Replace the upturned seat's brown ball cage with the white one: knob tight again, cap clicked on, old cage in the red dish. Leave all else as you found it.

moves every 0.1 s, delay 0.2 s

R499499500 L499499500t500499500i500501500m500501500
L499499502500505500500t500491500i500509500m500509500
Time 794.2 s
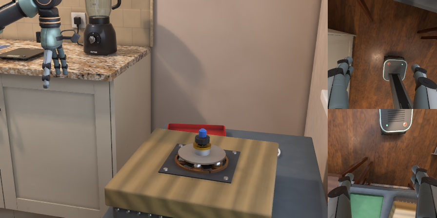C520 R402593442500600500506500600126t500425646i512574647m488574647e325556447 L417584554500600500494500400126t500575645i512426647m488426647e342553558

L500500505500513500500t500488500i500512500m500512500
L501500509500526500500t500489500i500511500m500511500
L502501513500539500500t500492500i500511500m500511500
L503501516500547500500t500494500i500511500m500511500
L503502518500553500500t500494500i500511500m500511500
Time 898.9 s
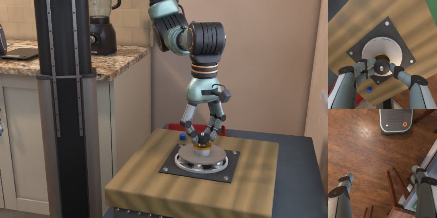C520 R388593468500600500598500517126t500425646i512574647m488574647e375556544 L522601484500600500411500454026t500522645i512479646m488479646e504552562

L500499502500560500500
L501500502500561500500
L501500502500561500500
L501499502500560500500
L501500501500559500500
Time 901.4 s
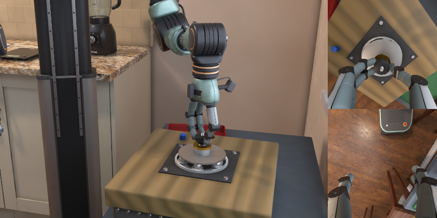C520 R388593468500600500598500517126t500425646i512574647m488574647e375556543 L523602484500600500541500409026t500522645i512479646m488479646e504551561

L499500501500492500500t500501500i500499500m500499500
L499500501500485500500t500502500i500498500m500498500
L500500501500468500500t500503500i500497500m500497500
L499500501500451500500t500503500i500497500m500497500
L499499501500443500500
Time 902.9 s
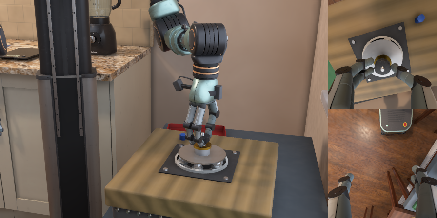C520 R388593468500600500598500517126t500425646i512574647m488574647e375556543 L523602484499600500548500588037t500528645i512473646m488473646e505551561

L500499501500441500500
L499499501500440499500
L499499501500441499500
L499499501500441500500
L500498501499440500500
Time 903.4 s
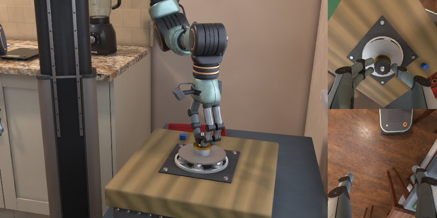C520 R388593468500600500598500517126t500425646i512574647m488574647e375556543 L523602484500600500449500586038t500528645i512473646m488473646e505551561

L499498501499440500500
L499499501500440500500
L499499501500441500500
L499499501500440500500
L499499501500440500500
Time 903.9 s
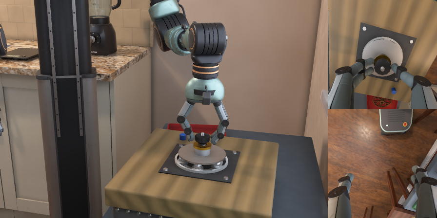C520 R388593468500600500598500517126t500425646i512574647m488574647e375556543 L523602484500600500400500498038t500528645i512473646m488473646e505552562

L499499501500440500500
L500499501500441500500
L500499501500441500500
L500498501500442500500
L499498501500457500500
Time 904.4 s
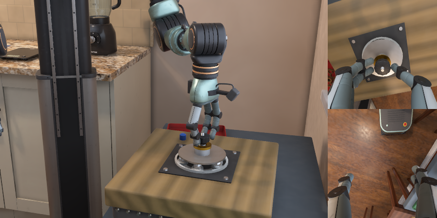C520 R388593468500600500598500517126t500425646i512574647m488574647e375556543 L523602484500600500452500412038t500528645i512473646m488473646e504552562

hold
L499499501500496500500
hold
Lt500499500i500501500m500501500
Lt500495500i500505500m500504500
L499499501500502499500
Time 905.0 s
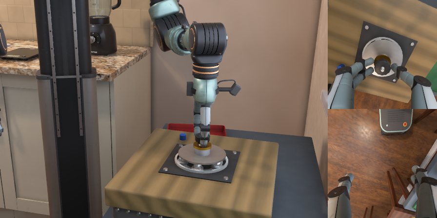C520 R388593468500600500598500517126t500425646i512574647m488574647e375556543 L523602484500600500499500400037t500528645i512473646m488473646e505551561

L499499501500503499500t500495500i500505500m500504500
L499499501500503500500t500501500i500504500m500504500
L499499502500506500500t500495498i500503499m500503499
L499499502500511500500t500486495i500509497m500508497
L499499501500526500500t500478492i500514495m500513496
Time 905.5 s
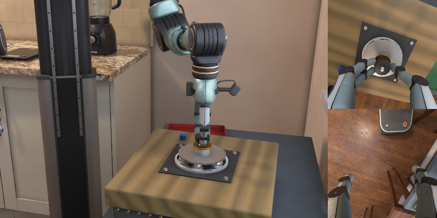C520 R388593468500600500598500517126t500425646i512574647m488574647e375556543 L523602484500600500495500400030t500525646i512479647m488478646e504552561

L499499501500543500500t500478492i500514495m500513496
L499498502500556500500t500478492i500515495m500514496
L500498502500559500500
L500499502500560500500
L500499502500560500500m500514495
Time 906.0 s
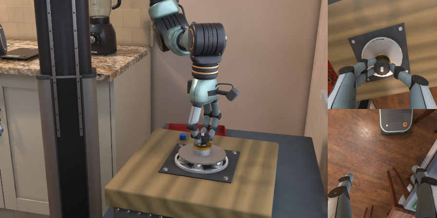C520 R388593468500600500598500517126t500425646i512574647m488574647e375556544 L523602484500600500436500424026t500523645i512480646m488479646e504552562

L500499502500560500500
L500499502500559500500
L500498502500558500500
L500498501500559500500
L500499501500560500500
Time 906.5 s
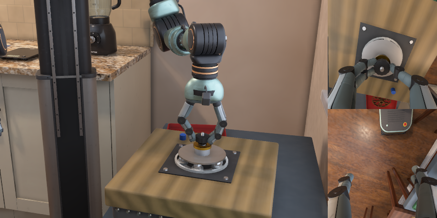C520 R388593468500600500598500517126t500425646i512574647m488574647e375556544 L523602484500600500401500517026t500522645i512480646m488479646e504552562

L500499501500559500500
L500498501500560500500
L500498501500560500500
L500499501500559500500
L500499501500558500500
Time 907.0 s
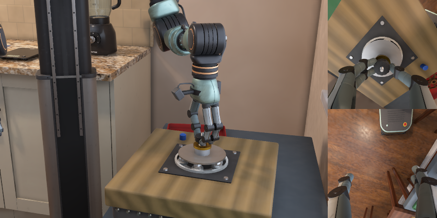C520 R388593468500600500598500517126t500425646i512574647m488574647e375556544 L523602484500600500467500594026t500522645i512480646m488479646e504552562

L500499500500560500500
L500499500500559500500
L500498500500559500500
L499499500500559500500
L499499500500560500500
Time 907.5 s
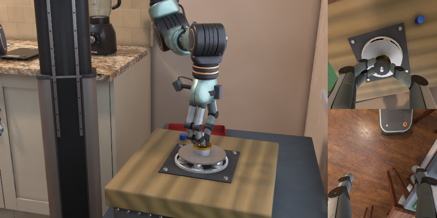C520 R388593468500600500598500517126t500425646i512574647m488574647e375556543 L523602484500600500564500577026t500522645i512480646m488479646e505552562

L499498501500559500500
L499499501500560500500
L499499501500559500500
L499498501500558500500
L499498501500559500500
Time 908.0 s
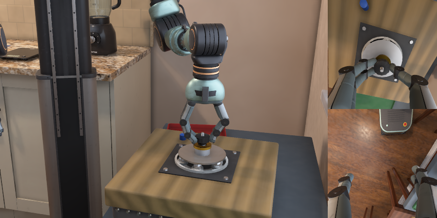C520 R388593468500600500598500517126t500425646i512574647m488574647e375556543 L523602484500600500598500482026t500522645i512480646m488479646e505551561

L499499501500559500500
L499499502500549500500
L499498502500528499500
hold
hold
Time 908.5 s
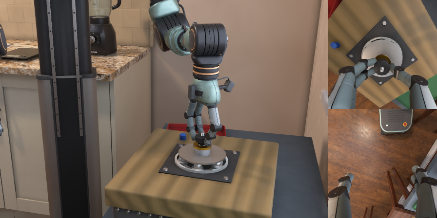C520 R388593468500600500598500517126t500425646i512574647m488574647e375556544 L523602484500600500544500410026t500522645i512480646m488479646e505551561

hold
L499499502500499500500t500488496i500509497m500508497
L499499502500497500500t500499500i500501500m500501500
L499498502500492500500t500501500i500499500m500499500
L499499501500485500500t500502500i500497500m500497500
L499499501500469500500t500502500i500496500m500496500
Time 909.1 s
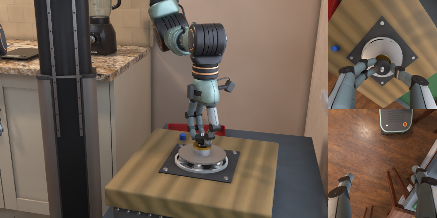C520 R388593468500600500598500517126t500425646i512574647m488574647e375556544 L523602484500600501544500410028t500524646i512479646m488479646e504552561

L499499501500452500500t500502499
L500499501499444500500
L500499501499440500500
L499498501500441500500i500498500m500499500
L499498501500440500500
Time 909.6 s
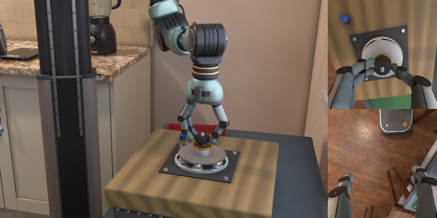C520 R388593468500600500598500517126t500425646i512574647m488574647e375556544 L523602484500600500592500460035t500527645i512475646m488475646e504552561

L499499501500442500500
L499499501500441500500m500499500
L499499501500440500500
L500499501500440500500
L500499501500441500500t500501500
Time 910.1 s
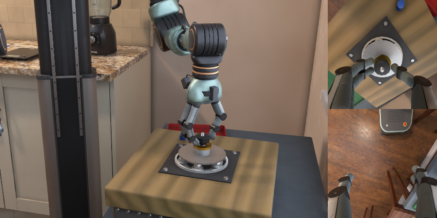C520 R388593468500600500598500517126t500425646i512574647m488574647e375556543 L523602484500600500580500560037t500528645i512474646m488474646e504552562

L500499501500441500500
L499498500500441500500
L499498501500440500500
L499499501500440500500
L499499501500441499500
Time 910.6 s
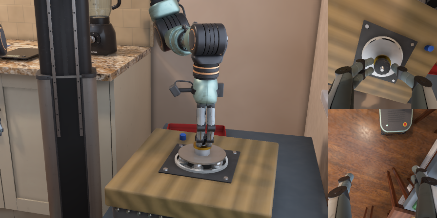C520 R388593468500600500598500517126t500425646i512574647m488574647e375556543 L523602484499600500487500599038t500528645i512473646m488473646e505551561

L499499501500440499500
L499499501499441500500
L499499501499440500500
L500499501500440500500
L499499501500440500500
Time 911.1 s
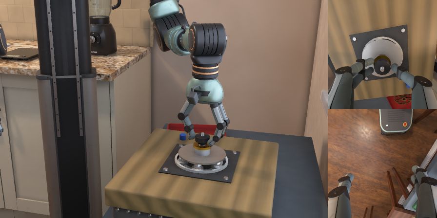C520 R388593468500600500598500517126t500425646i512574647m488574647e375556543 L523602484500600500408500540038t500528645i512473646m488473646e504552562

L499499501500440500500
L499499501500441500500
L500499501500441500500
L500499501500441500500
L499498501500440500500
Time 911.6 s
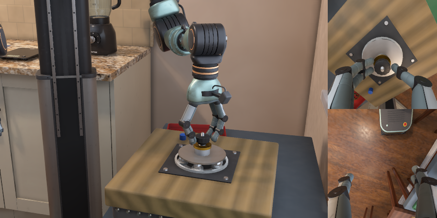C520 R388593468500600500598500517126t500425646i512574647m488574647e375556543 L523602484500600500420500440038t500528645i512473646m488473646e504552562

L499498501500441500500
L499499501500458499500
L499499501500480499500
L499499501500495500500
hold
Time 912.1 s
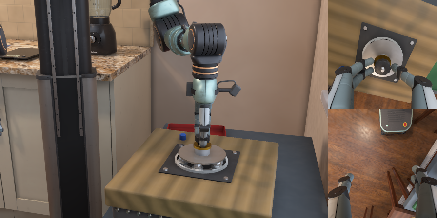C520 R388593468500600500598500517126t500425646i512574647m488574647e375556543 L523602484500600500498500400038t500528645i512473646m488473646e504552562

Li500501500m500501500
L500499501500501500500t500496500i500505500m500504500
L500499501500502500500
L499499501500503500500i500505500m500504500
L499498501500503500500t500502500i500504500m500504500
